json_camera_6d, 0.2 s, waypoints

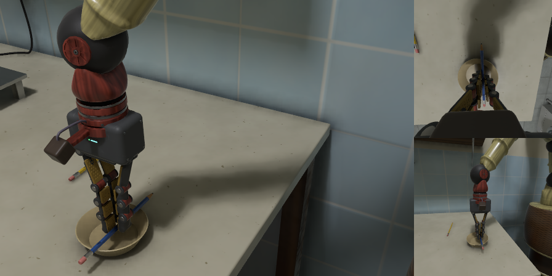R -132 119 702, 1 85 53, 87 25 -42, 6. Camera 515, -1 -85 -53
{"arm": {"position": [-0.132, 0.119, 0.702], "rotation": [0.491, -0.463, 0.738, 0.871, 0.251, -0.422], "gripper": 0.006}}

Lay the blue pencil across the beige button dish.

{"arm": {"position": [-0.132, 0.120, 0.702], "rotation": [0.481, -0.464, 0.744, 0.877, 0.243, -0.415], "gripper": 0.025}}
